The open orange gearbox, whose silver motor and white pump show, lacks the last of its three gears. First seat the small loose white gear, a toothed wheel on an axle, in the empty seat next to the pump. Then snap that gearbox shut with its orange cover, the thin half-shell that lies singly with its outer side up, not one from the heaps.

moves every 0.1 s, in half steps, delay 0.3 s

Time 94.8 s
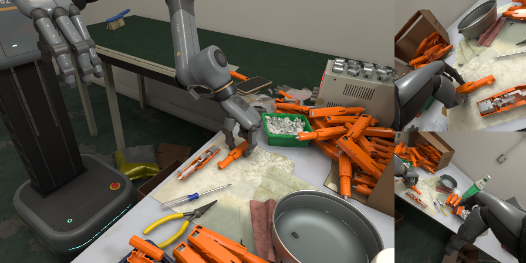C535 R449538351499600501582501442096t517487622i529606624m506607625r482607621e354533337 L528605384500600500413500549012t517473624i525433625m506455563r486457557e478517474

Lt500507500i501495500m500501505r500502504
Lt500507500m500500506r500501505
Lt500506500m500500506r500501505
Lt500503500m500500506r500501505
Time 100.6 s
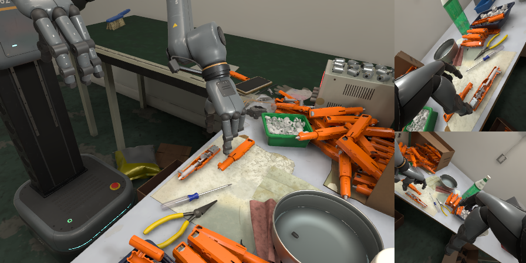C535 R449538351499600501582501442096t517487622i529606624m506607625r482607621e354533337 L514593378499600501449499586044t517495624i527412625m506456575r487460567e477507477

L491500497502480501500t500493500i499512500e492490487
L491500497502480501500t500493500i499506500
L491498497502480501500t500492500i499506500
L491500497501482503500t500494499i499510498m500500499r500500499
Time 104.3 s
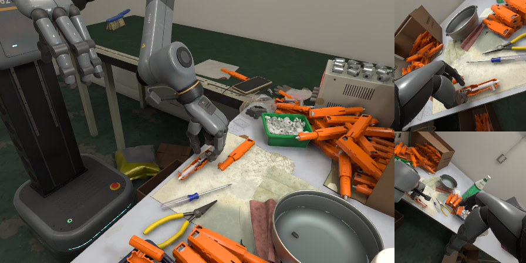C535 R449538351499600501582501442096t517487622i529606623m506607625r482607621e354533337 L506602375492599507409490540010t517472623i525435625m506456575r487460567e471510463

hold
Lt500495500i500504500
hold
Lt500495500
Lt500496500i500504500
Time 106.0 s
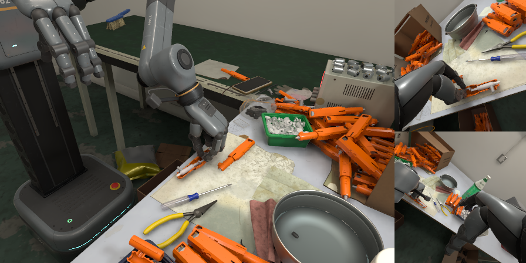C535 R449538351499600501582501442096t517487622i529606624m506607625r482607621e354533337 L505602375492599507409490540000t517462623i524444624m506456574r487460565e472511463

Lr500499498
hold
hold
Lt500502500i500499499m500500501r500500501
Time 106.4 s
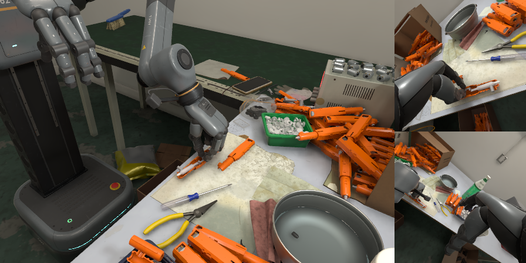C535 R449538351499600501582501442096t517487622i529606623m506607625r482607621e354533337 L505602375492599507409490540000t517461623i524445625m506456570r487460562e472511463

Lt500507500i501494500m500500504r500501504
Lt500511500i501490500m500500505r500501505
Lm500500504
hold
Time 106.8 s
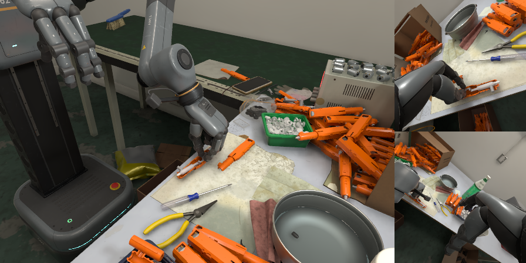C535 R449538351499600501582501442096t517487622i529606623m506607625r482607621e354533337 L505602375492599507409490540000t517463623i524444624m506456571r487459563e472511463

hold
hold
hold
hold
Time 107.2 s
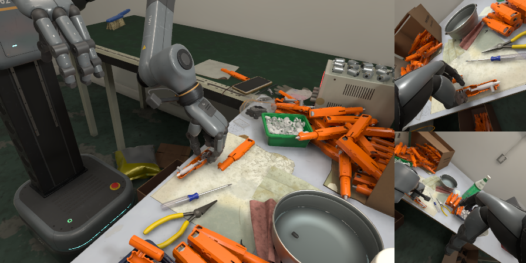C535 R449538351499600501582501442096t517487622i529606624m506607625r482607621e354533337 L505602375492599507409490540010t517472623i525435625m506456575r487460566e472511463

L500494500
L500486500
L501484503
L503486505
L506484508
L506484508e499484504
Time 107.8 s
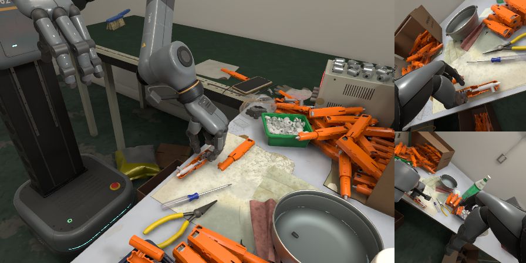C535 R449538351499600501582501442096t517487622i529606623m506607625r482607621e354533337 L506600375492599507409490540010t517472623i525435625m506456575r487460566e472510464

hold
L500498500
L500500500
hold
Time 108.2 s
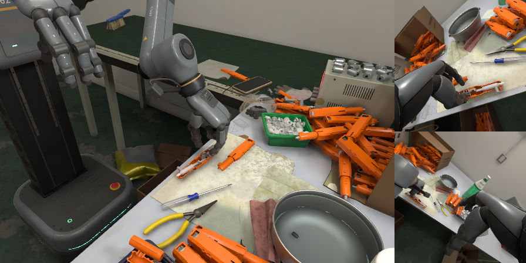C535 R449538351499600501582501442096t517487622i529606623m506607625r482607621e354533337 L506597377492599507409490540010t517472623i525435625m506456575r487460566e472507465

hold
Lt500504502i501494502
Lt500516503i502481503
Lt500529501i503471501
Lt500533497i503469497
Lt500526496i502478496
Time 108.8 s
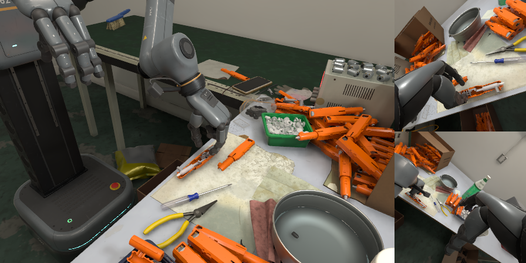C535 R449538351499600501582501442096t517487622i529606624m506607625r482607621e354533337 L506597377492599507409490540014t517475624i525431626m506456575r487460566e472507465

hold
hold
hold
L499500502499498496500t500498500i499507501
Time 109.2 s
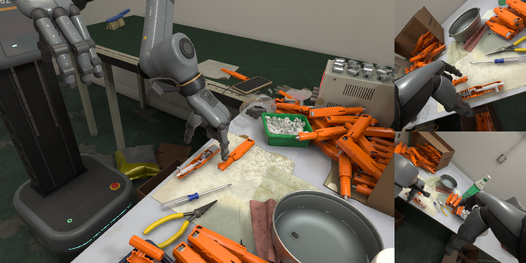C535 R449538351499600501582501442096t517487622i529606623m506607625r482607621e354533337 L507597377492599507409490540063t516507623i529399625m506456575r487460566e472507465

L499500502496498492500t501493501i499512501
L497500501494500492500t500487501i498515499
L499500504492500491500t500486499i499512494
L499500504492500491500t500486492i499512487
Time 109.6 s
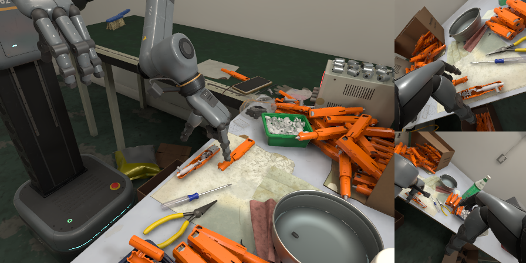C535 R449538351499600501582501442096t517487622i529606624m506607625r482607621e354533337 L506597377494600506408492539067t517511622i529399625m506456575r487460566e472506465

L499500502494500492500t500485485i499512486
L497500501494498492500t500488486i499511490
L497500501494498494500t500489492i499511496
L497500503494500494500t500490497i499510499
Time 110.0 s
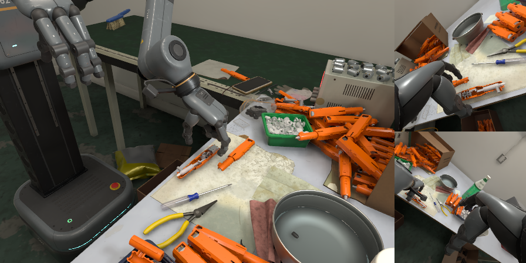C535 R449538351499600501582501442096t517487622i529606623m506607625r482607621e354533337 L506597377501600501408500539039t517493619i527418616m506456575r487460566e472505467

L499502504494500492500t500488499i499512500
L499502504494498492500t500490500i499505500
L497502503494500492500i499505500
L499500502492500491500t500495500i499503500
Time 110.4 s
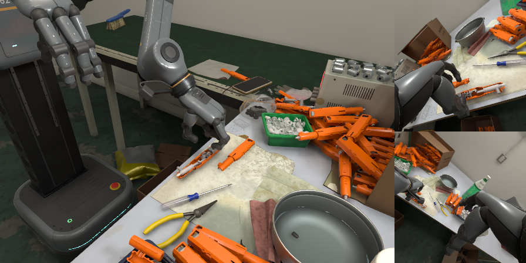C535 R449538351499600501582501442096t517487622i529606624m506607625r482607621e354533337 L506597377507600497408507539018t517479608i526432609m506456575r487460566e473505468

L499500502492500491500t500501499i500502499e499496502
L497502501494500492500t501498497i499509496m500500498r500500498
L497500501494498492500t501500500i500501500m500500501r500500501
L497502503494498492500t500497501m500500501r500500501
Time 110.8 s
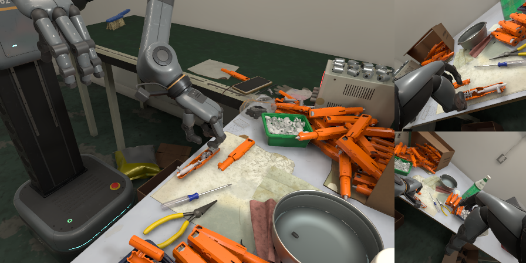C535 R449538351499600501582501442096t517487622i529606623m506607625r482607621e354533337 L506598378513599492409515538005t517470608i525439609m506456575r487460566e473506469

L497500503494500492500t500496500i500502500m500500499r500499500
L497500501494500492500t501489496i499510495m500500497r500500497
L499500502494500492500t500499500i500499500m500500501r500500501
L497504501494500494500t499503501m500500502r500500501
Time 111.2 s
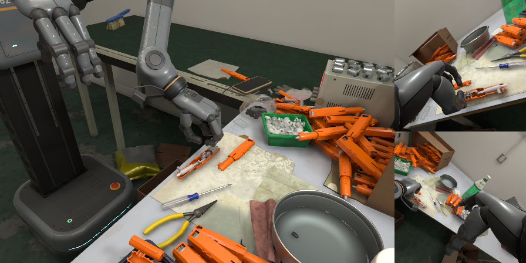C535 R449538351499600501582501442096t517487622i529606624m506607625r482607621e354533337 L506598378520597488410523536003t518469607i525441608m506456575r487460567e474506470

L499504502495500496500i501493503m500500502
L501504503499500497500
L501504503i500499501
L500504500
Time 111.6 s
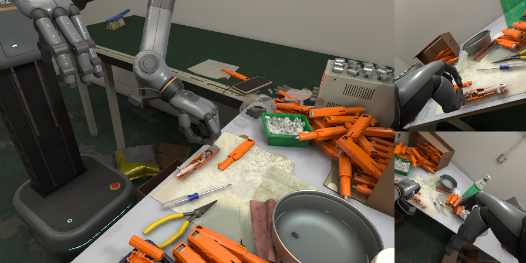C535 R449538351499600501582501442096t517487622i529606623m506607625r482607621e354533337 L505598378525595483411529535001t517466607i525442608m506456575r487460567e474508470

L500506500
L500506500
L500506500
L498504499
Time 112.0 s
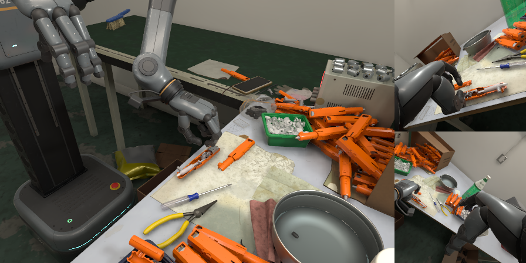C535 R449538351499600501582501442096t517487622i529606624m506607625r482607621e354533337 L506599379526595483411530535003t517468607i525440609m506456575r487459567e475509470

L498506499e505512504
L500506500e508520507
L502504501e508516509
L502504501
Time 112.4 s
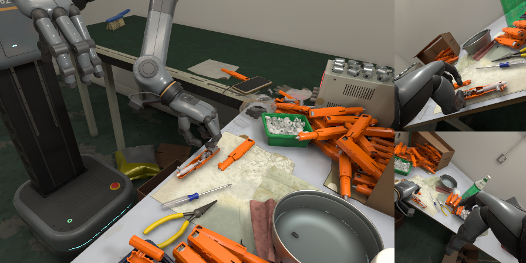C535 R449538351499600501582501442096t517487622i529606624m506607625r482607621e354533337 L505600378526595483411530535003t517468607i525440609m506456575r487459567e475510470

L500504500
L500506500
L500506500
hold
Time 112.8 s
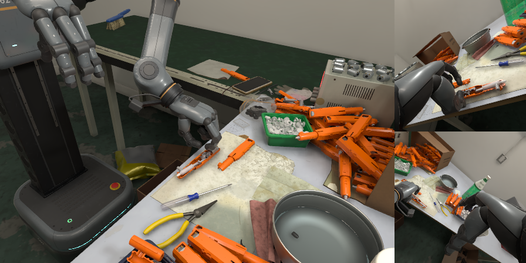C535 R449538351499600501582501442096t517487622i529606624m506607625r482607621e354533337 L506601378525595483411530535003t517468607i525440609m506456575r487459567e476513471

hold
hold
L499502496501498503500
L498504493503498505500
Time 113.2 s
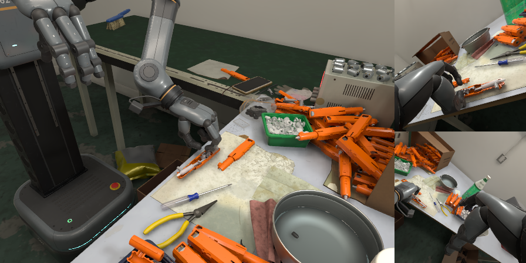C535 R449538351499600501582501442096t517487622i529606624m506607625r482607621e354533337 L505602378526595483411530535003t517468607i525440609m506456575r487459567e476513471

L497506490504500506500
L497508490504500506500
L499506491503498505500
L500504494503498503500
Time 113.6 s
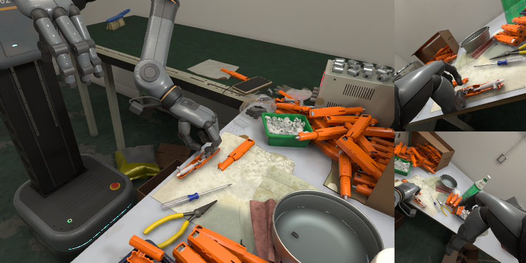C535 R449538351499600501582501442096t517487622i529606624m506607625r482607621e354533337 L505603377523596485410527534003t517468607i525440609m506456575r487459567e476513470

L501504498
L501504498
L500506500
hold
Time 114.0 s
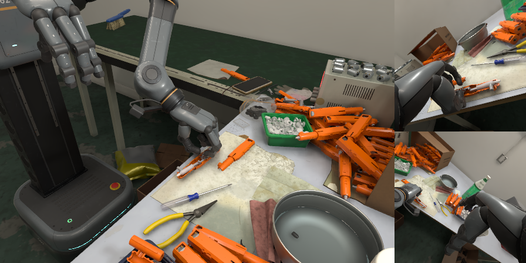C535 R449538351499600501582501442096t517487622i529606624m506607625r482607621e354533337 L505604376520597487409524534003t517468607i525440609m506456575r487459567e475514468

L500504500
L500504500
hold
hold
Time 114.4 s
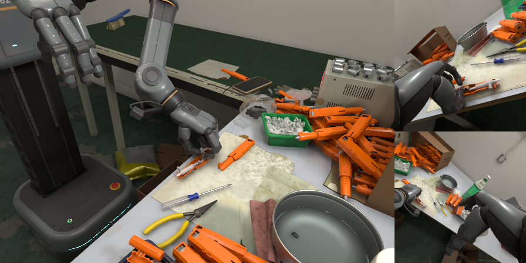C535 R449538351499600501582501442096t517487622i529606624m506607625r482607621e354533337 L505605376520597487409524534003t517468607i525440609m506456575r487459567e475515467

L500500500503500505500
L500500500506500508500
L501500498508500509500
L501500498506500508500
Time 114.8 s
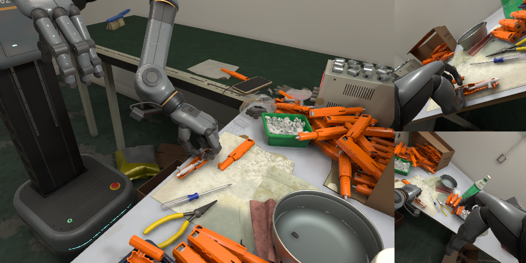C535 R449538351499600501582501442096t517487622i529606624m506607625r482607621e354533337 L505606376519597488409522534003t517468607i525440609m506456575r487459567e475515467

L500500500503500505500
hold
hold
Lt500499501i500501500
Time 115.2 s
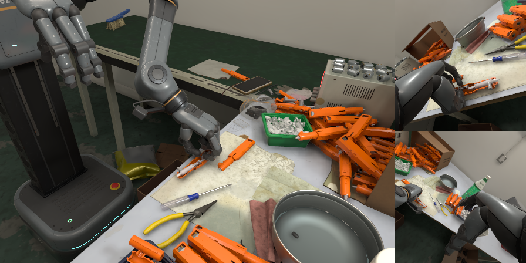C535 R449538351499600501582501442096t517487622i529606623m506607625r482607621e354533337 L505606376513599492408515535003t517468607i525440609m506456575r487459567e475515467

Lt500495501i499505500
Lt500495500
Lt500495500i499505500
Lt500496500i499505500
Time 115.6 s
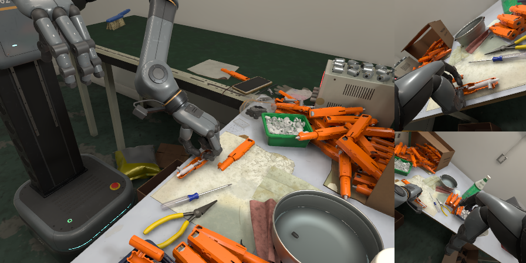C535 R449538351499600501582501442096t517487622i529606623m506607625r482607621e354533337 L505606376513599492408515535001t517467608i525441609m506456575r487459567e475515467

Li499505500
Lt500497500
Lt500500499i500501499
Lt501497498i500503498m500500498r500500499
